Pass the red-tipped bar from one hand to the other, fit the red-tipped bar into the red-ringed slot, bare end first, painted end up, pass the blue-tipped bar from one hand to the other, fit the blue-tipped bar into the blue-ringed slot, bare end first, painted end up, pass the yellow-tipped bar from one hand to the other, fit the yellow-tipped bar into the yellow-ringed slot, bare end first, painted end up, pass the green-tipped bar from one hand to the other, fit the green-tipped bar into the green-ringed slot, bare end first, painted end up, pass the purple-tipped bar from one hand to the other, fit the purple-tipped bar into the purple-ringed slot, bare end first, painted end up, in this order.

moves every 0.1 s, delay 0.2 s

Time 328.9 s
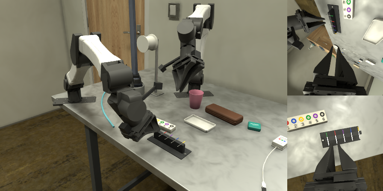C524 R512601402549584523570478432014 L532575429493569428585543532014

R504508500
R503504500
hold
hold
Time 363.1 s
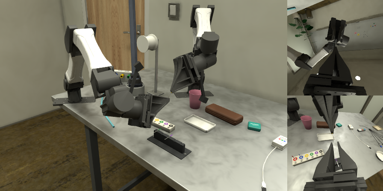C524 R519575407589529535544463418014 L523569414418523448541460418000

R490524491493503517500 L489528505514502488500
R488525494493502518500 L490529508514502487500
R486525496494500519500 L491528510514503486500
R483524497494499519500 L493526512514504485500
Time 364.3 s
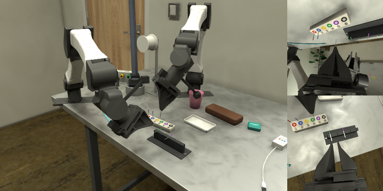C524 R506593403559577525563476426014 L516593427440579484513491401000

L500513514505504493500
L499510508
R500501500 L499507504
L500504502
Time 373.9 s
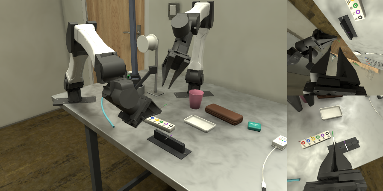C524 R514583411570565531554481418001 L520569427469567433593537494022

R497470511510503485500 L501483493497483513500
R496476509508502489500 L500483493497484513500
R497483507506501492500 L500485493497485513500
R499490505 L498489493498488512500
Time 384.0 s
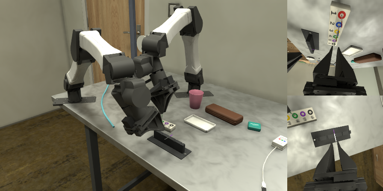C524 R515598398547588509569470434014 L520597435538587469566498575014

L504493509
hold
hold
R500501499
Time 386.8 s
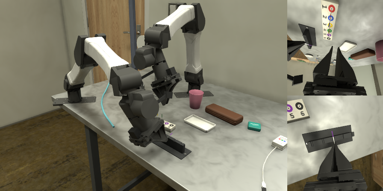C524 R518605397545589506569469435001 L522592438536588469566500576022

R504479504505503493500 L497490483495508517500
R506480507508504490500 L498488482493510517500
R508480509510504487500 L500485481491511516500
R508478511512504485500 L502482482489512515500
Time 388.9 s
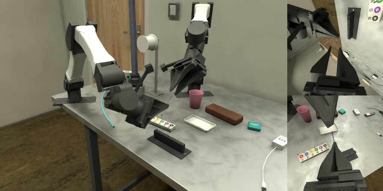C524 R520582411582548532546477414001 L525572417468561427576562518022

L494510494
L495508494
L496505496500499500500
hold
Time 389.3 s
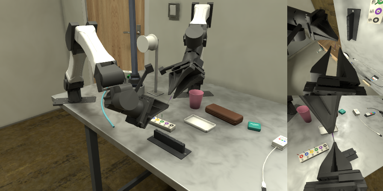C524 R520582411582548532546477414001 L523575415469561427577561519022

hold
hold
L500500498499499501478
hold
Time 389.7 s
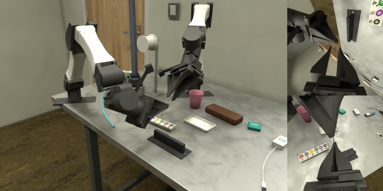C524 R520582411582548532546477414001 L523576415469562427577561519022

hold
hold
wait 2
R500497500500500499514
hold
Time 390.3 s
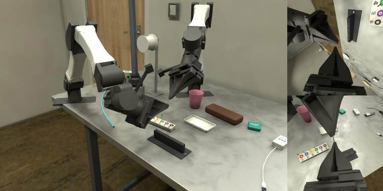C524 R520582411582548532546477414001 L523576415469561427576562519000

hold
hold
R498496500 L502499500500500499500
R495493499 L504496502
R487490497 L504498504502501497500
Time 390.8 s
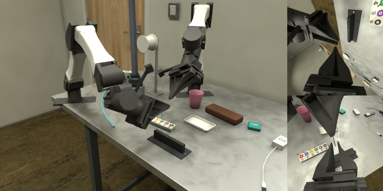C524 R520582411582548532546477414015 L523576415469561427576562519000

R478486494 L501505506504502494500
R469483493 L499513507507503490500
R463481493500500498500 L498519508510504487500
R464481494 L498522510511505486500
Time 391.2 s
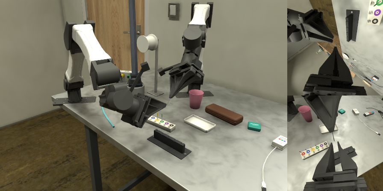C524 R516579409582548531546477414015 L523576416470563429579559519000

R472484496500500498500 L499523511512506485500
R482489498 L500523512512507484500
R491494500 L501521513511507484500
R497497500 L502519514511507484500
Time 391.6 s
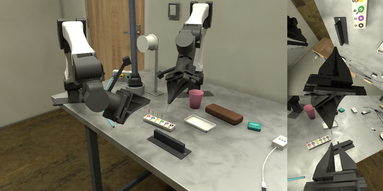C524 R502573406583547531546477414015 L522585420479579442590539521000

L502517514511508484500
L502516514511508484500
R500497500 L503514515510508485500
L504514515509508486500
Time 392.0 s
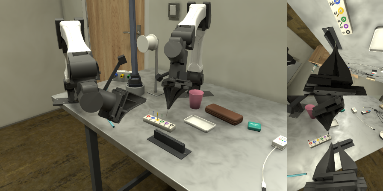C524 R501573406583547531546477414015 L522591424489588454596521517000

R501498500 L504515514507506489500
L503514510504504493500
L501510506
R500499501501500500500 L500506503
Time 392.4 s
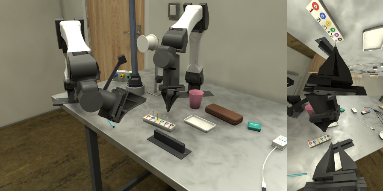C524 R501573406583547531546476414015 L523597430502594465600501509000

hold
hold
hold
L499504496
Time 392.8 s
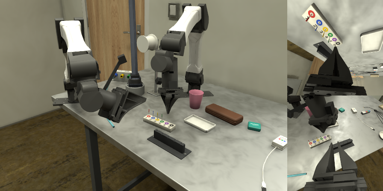C524 R501573406583547531546477414015 L523599431503594467600500508000

L498507493500500500500
L498506493
L498505496500501500500
L498505498
L499505499
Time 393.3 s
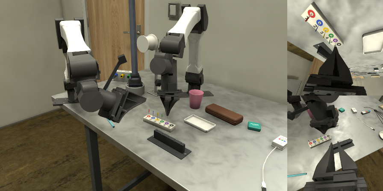C524 R501573406583547531546477414015 L523601430503594467600500508000

hold
L499504499
hold
hold
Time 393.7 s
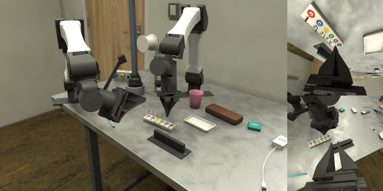C524 R501573406583547531546477414015 L523601430503594467600499508000

L500503497500500500500
L500503495499499500500
L500503495
L500501495
L500500495498499500500
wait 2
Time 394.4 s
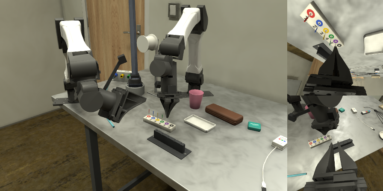C524 R501573406583547531546477414015 L523602429503594467600499508000

L500500496
hold
hold
hold
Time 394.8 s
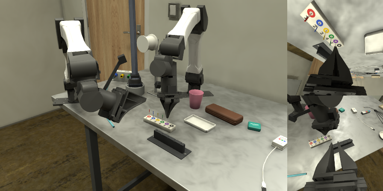C524 R501573406583547531546477414015 L523602428503594466600499509000

hold
L499503499500502500500
L499505500501503501500
L499506500501503501500
L500506499
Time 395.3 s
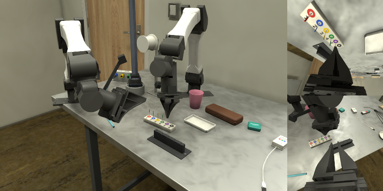C524 R501573406583547531546477414015 L523602428503594467600499507000

hold
hold
L500500500
hold
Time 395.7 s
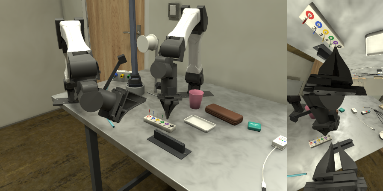C524 R501573406583547531546477414015 L523603428502594467600500506000

hold
hold
L500500500
hold
hold
hold
L500500500500500500514
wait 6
L500498500
L500495500
L500490500
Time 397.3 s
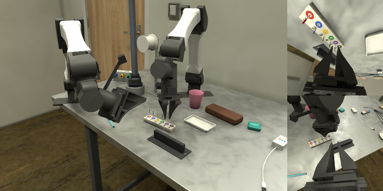C524 R501573406583547531546477414015 L523603428502594467600500506014

L501485499
L503479499
L505475501500501500500
L509471502
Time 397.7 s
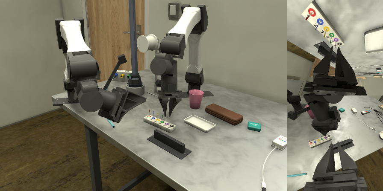C524 R501573406583547531546477414015 L523598428502594467600500506014

L512468502
L511471502
L508478503
L506487503
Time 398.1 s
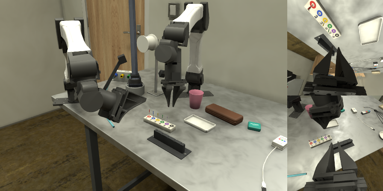C524 R501573406583547531546477414015 L527587428502594467600500505014

hold
L501497501
hold
hold
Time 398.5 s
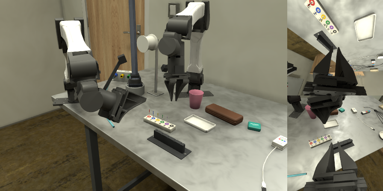C524 R501573406583547531546477414015 L528584429502594467600500505014

hold
hold
hold
hold
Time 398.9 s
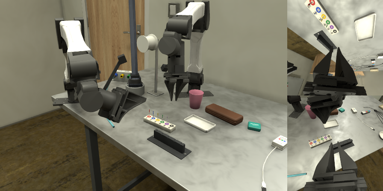C524 R501573406583547531546477414015 L528584429502594467600500505014

hold
hold
hold
hold
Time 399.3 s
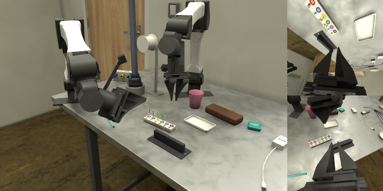C524 R501573406583547531546477414015 L528584429502594467600500505014

done
